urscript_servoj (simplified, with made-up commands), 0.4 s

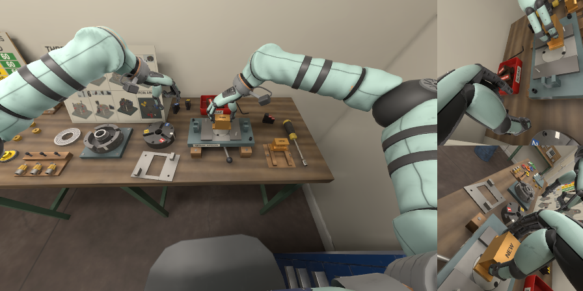R joints 90 55 -71 92 133 -66 -17, 520 -57 146, -1 3 -100, 7 100 3, 44, tips 13 10 105, 20 67 105, 5 67 105. L joints 82 56 -52 93 111 -79 22, 570 112 183, 0 0 -100, -59 81 0, 29, tips 12 -10 104, 12 -68 106, 5 -36 62. Torso joints 216. Base. Camera 158 -6 490, 59 -7 -80, -9 -100 2
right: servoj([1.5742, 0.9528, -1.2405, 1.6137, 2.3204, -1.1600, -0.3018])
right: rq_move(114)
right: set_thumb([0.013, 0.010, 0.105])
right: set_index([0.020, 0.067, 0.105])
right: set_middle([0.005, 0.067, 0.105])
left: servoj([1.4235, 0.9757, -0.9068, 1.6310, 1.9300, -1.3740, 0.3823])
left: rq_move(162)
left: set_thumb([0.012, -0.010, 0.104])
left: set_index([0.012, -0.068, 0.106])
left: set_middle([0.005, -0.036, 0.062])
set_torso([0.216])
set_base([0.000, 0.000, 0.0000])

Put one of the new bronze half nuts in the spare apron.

right: servoj([1.4899, 0.9587, -1.2012, 1.6269, 2.2926, -1.0802, -0.3810])
right: rq_move(162)
right: set_thumb([0.014, 0.032, 0.100])
right: set_index([0.019, 0.055, 0.103])
right: set_middle([0.005, 0.055, 0.102])
left: servoj([1.4218, 0.9771, -0.9059, 1.6324, 1.9305, -1.3729, 0.3811])
left: rq_move(163)
left: set_index([0.012, -0.069, 0.106])
left: set_middle([0.005, -0.036, 0.061])
set_base([0.000, 0.000, 0.0003])
